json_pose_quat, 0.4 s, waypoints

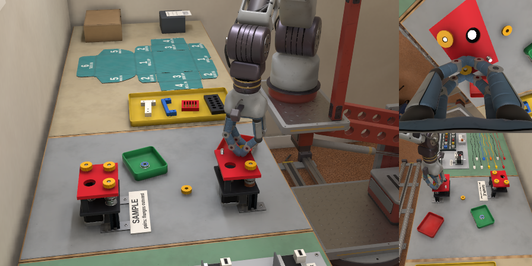R 587 464 919, -1 -1 -100, 87 -49 0, 0, tips 19 -2 145, 18 5 146, -18 5 145, -18 -5 146. Camera 839 1392 1502, -14 -86 -50, -99 16 0
{"arm": {"position": [0.587, 0.464, 0.919], "rotation": [0.002, 0.863, 0.506, -0.005], "gripper": 0.000, "thumb": [0.019, -0.002, 0.145], "index": [0.018, 0.005, 0.146], "middle": [-0.018, 0.005, 0.145], "ring": [-0.018, -0.005, 0.146]}}

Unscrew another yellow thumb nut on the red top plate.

{"arm": {"position": [0.587, 0.464, 0.920], "rotation": [0.000, 0.527, 0.850, -0.004], "thumb": [0.018, 0.013, 0.137], "index": [0.018, -0.018, 0.132], "middle": [-0.018, -0.016, 0.133], "ring": [-0.018, 0.018, 0.133]}}
